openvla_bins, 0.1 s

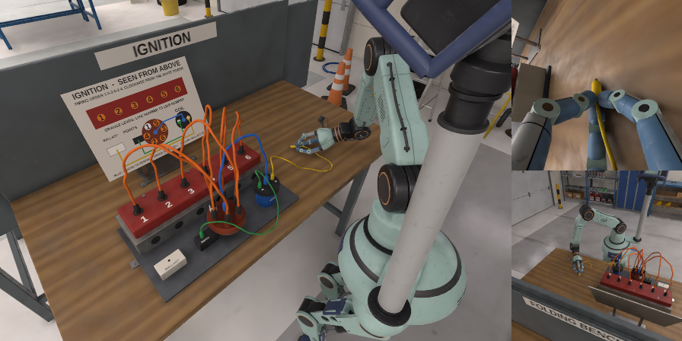R 184 -103 1207, -87 25 42, 47 68 56, 2, tips 0 -9 147, 8 6 147, -7 4 147. Base. Camera 1621, 1 -72 -69

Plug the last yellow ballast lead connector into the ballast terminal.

128 127 127 128 128 128 0 128 128 128 128 128 128 128 128 128 128 128 128
